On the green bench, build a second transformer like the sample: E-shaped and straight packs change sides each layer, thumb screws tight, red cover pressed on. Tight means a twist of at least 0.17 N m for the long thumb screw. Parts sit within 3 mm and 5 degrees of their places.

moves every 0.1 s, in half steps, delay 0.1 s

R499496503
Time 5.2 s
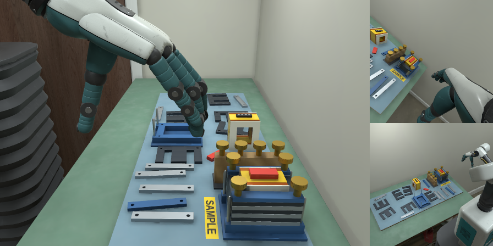C524 R490533326500600500600500509096t515488623i521606624m504606625r487607622l472604602e391513331

hold
Ri501500500r500489501l500498501
Ri502500500m501500500r500458494l502476507
Rm502500500r502436467l506446496
Rm502500500r503447447l507438468
Ri501500500r502475452l504461454
Rl501488464
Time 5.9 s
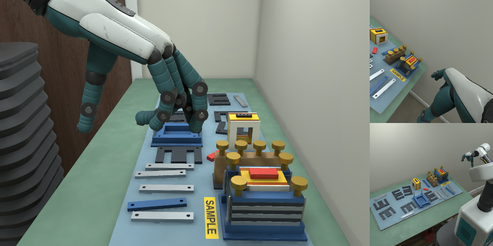C524 R490533326500600500600500509096t515488623i523606624m506606625r489543593l477552599e391513331

Rl501500483
Rr500500498l501500495
Rl501499497 B500500504
Rl500500498 B500498514
B501496527
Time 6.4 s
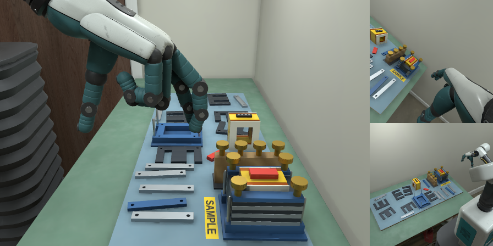C524 R490533326500600500600500509096t515488623i524605624m506606625r490540567l479539561e392513331

B501495541
B501494553
B502493562
B503492569
B502492574
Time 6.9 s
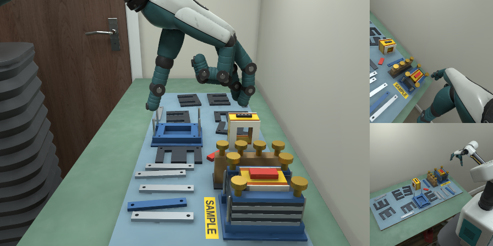C524 R509533347500600500597500525096t515488623i524605624m506606625r490540566l478539560e411513336

B502491575
B502491574
B502492569
B502493564
B502494554
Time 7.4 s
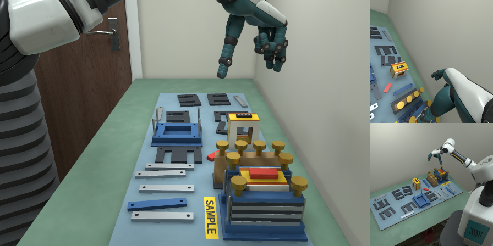C524 R533534388500600500586500551096t515488623i524605624m506606625r490540566l478539560e441514351

B501495543
B501496530
B500498516
hold
hold
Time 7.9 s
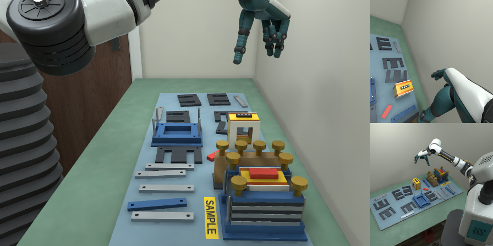C524 R540534411500600500578500562096t515488623i524605624m506606625r490540566l478539560e455513361

hold
hold
hold
R499512509500488500500t500511501i500485501m500488500
R498528518500474500500
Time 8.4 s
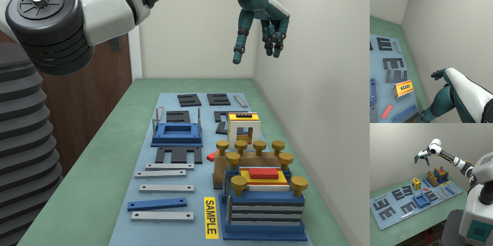C524 R540534411500600500578500562096t515488623i524605624m506606625r490540566l478539560e455513361

R497544527500460500500t500513501i500487500m500488500
R497554533500452500500t500505500i500497500
R497562537500446500500t500505500i500499500m500495500
R498566541500442500500t500508501i500496501r500501499l501500499
R496566542499440498500t500502500i500499500l501500500
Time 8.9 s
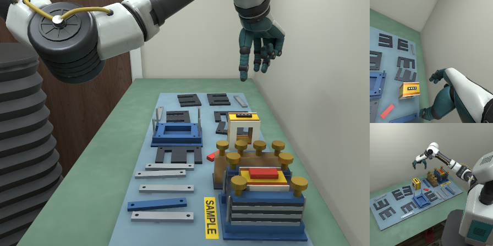C524 R540545417499600500554500584074t515502624i524590626m506592625r490540566l478539560e457520371

R496564542499442498500t500509500i500496500m500496500l500500499
R497556537499448498500t500498500i500502500m501500500l500500501
R495548532500456500500t500498500i500502500
R495538521500470500500m500502500
R494530513500482500500
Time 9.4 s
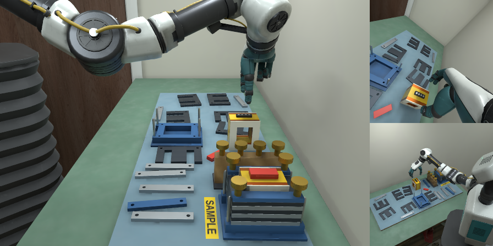C524 R540561427500600500511500599067t515506625i524589626m507589625r490541566l479539560e463523391

R496516506
R496502501
hold
hold
hold
hold
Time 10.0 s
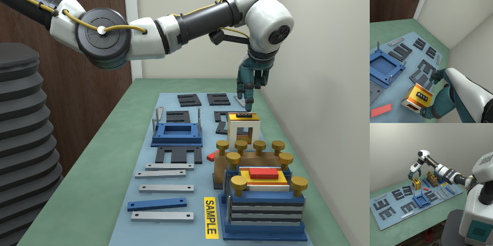C524 R540565429499600500503500600070t515504625i524589626m506590625r490541566l479539560e464522395

hold
hold
hold
R494494500
R494492500
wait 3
R496514499
R495534498501498497500
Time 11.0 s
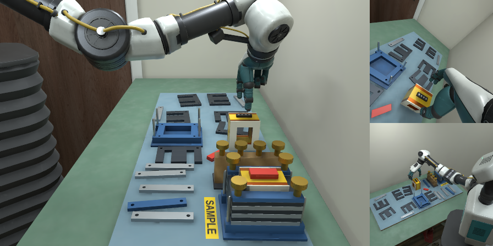C524 R539565428499600500503500600070t515504625i524589626m506590625r490541566l479539560e464522395

R494546496
R494544496
R495538498
R496530499
R496516499
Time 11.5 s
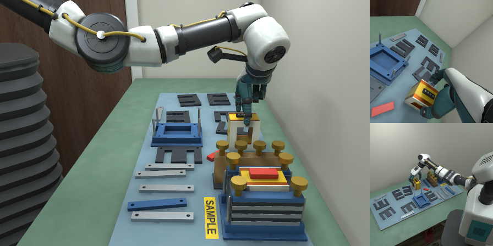C524 R539575428500600500502500600070t515504625i524589626m506590625r490541566l479539560e463524396

hold
hold
Rt500504500i500496500m500494500
Rt500510500i500490500m500488500
Rt500510500i500490500m500488500
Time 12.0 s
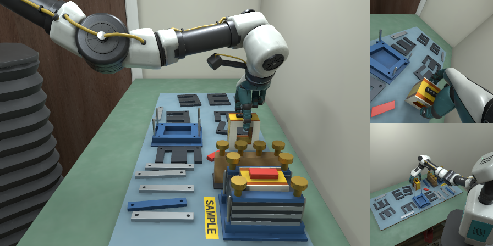C524 R539578428500600500502500600069t515505625i524589626m506589625r490541566l479539560e463524397

Rt500510500i500490500m500488500
Rt500498500i500498500m500499500
Rt501511499i500495499m500494498r500500499l500500498
Rt502526495i499489498m500489496r500500497l501500497
Rt503537491i499484497m500483495
Rr500500497l501501497
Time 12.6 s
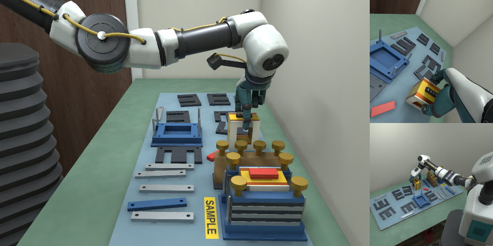C524 R539578428500600500502500600051t515512625i524579625m506579625r490541565l478539559e463524397

Rt503537490i498481496m499480494r500500497
Rl501500498
Rr500500497l500500498
Rl500500498
hold
R496482501r500501497l500501498
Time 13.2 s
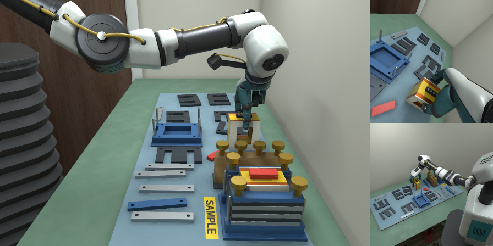C524 R539578428500600500502500600049t515514625i523578625m506578625r490540559l479540554e463524397

R496460501
R496428501
R496400501t502537490r500501499l500501499
R488386502
R470392506501502497500
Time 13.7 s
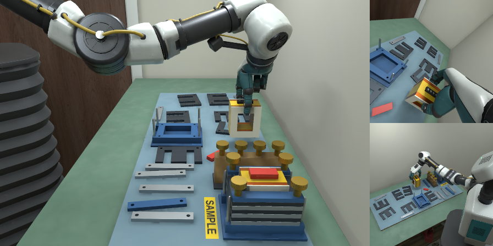C524 R539566428500600500502500600050t515513625i523578625m506578625r490542557l478541552e462524393

R447420511502502495500r499501499l500501499
R421458516504500494500
R405482520504500494500
R396490523505500496500
R391492527505500496500
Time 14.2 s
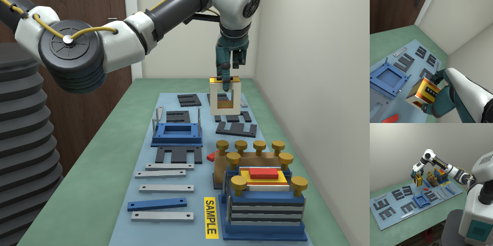C524 R524554431505600502503498600049t515513625i523578625m506578625r489543556l478542551e455526375

R389492528506500494500
R391494527506500494500
R394498526506500494500
R410514522
R446542515503498497500
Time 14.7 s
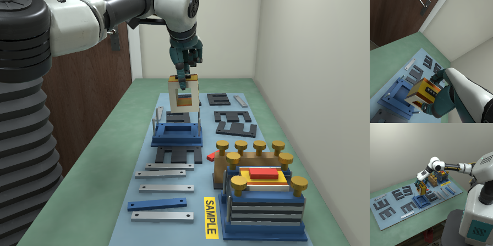C524 R498555437510599505503494600049t515513625i523578625m506578625r489543556l478542551e445513350

R480562509
R498560505
R499542503
R499518503
hold
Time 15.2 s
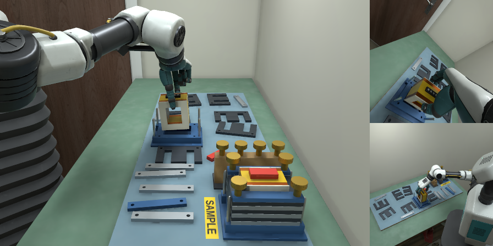C524 R493568439510599507502493600049t516513625i523578625m506578625r489543556l478542551e438523351

hold
Rt501537490
hold
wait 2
R496490501
hold
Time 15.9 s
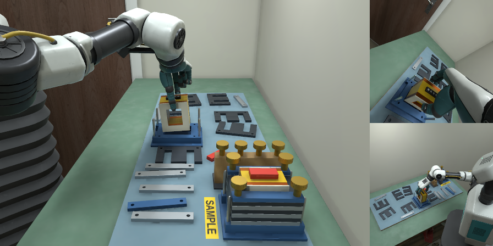C524 R494569439511599507502493600049t515513625i523578625m506578625r489543556l478542551e438525351

R499494503
R503498503500498500500
R503500503
R501498504
R499500503
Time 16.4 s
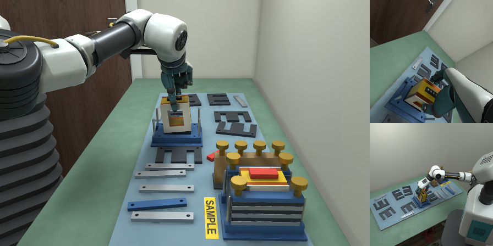C524 R494570439510599507501493600049t515513625i523578625m506578625r489543556l478542551e438527353

R496498501
R494496500
R491494499
R492494501497500499500
R493494505494500500500
